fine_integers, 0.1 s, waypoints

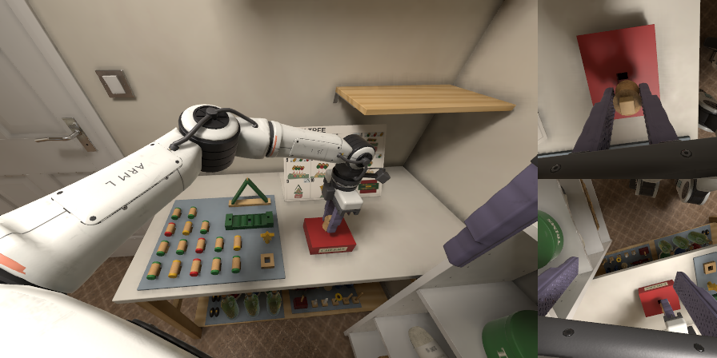R 310 -201 384, 0 0 -100, 0 100 0, 128. L 526 -33 100, -1 0 -100, -91 -42 1, 32. Base. Head 20 41. Camera 149 29 570, 71 26 -66, 35 -94 0
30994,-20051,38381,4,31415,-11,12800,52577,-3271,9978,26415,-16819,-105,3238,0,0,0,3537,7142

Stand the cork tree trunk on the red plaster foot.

31079,-19991,38354,3,31420,6,12800,53434,-3905,9378,26497,-16897,-48,2091,-20,4,-1,3506,7149
